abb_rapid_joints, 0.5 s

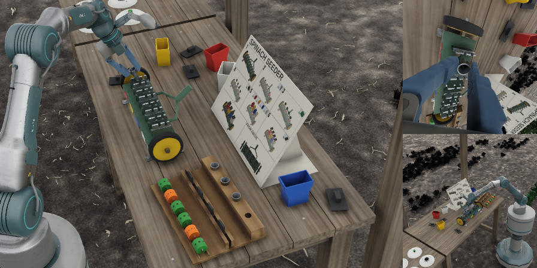R joints -35 39 73 -25 57 160, 658 337 163, 39 -16 -91, 84 -34 42, 24. Torso joints 115. Base. Camera -196 -1028 1196, 49 59 -64, 74 -67 -5
MoveAbsJ [-35.4,38.5,73.3,-25.3,56.6,159.5], vmax, fine, tool0;
g_MoveTo 24.3;
Set_torso [114.7];
Set_base [0.0,0.0,0.0];

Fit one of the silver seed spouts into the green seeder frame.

MoveAbsJ [-35.1,39.6,74.4,-25.9,54.8,160.9], vmax, fine, tool0;
g_MoveTo 19.6;
